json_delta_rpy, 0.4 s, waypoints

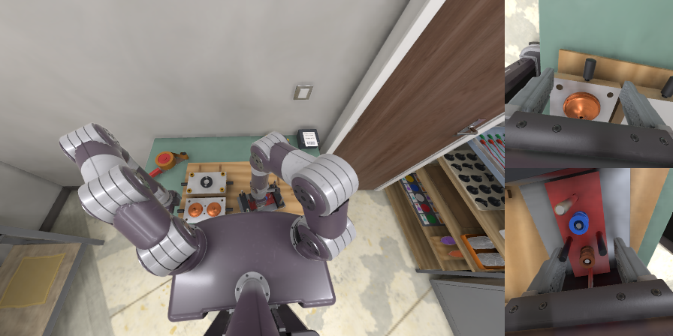R 283 -55 60, 0 0 -100, -97 -24 0, 68. L 273 353 93, 0 0 -100, 100 -5 0, 94. Base. Camera 8 -3 919, 49 -4 -87, -8 -100 0

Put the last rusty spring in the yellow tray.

{"right": {"position": {"x": 0.5, "y": -0.2, "z": 0.3}, "rotation": {"roll": -0.1, "pitch": 0.2, "yaw": 0.8}, "grip": 0.30}, "left": {"position": {"x": 0.6, "y": 0.0, "z": 0.0}, "rotation": {"roll": -0.1, "pitch": 0.1, "yaw": 0.3}}}
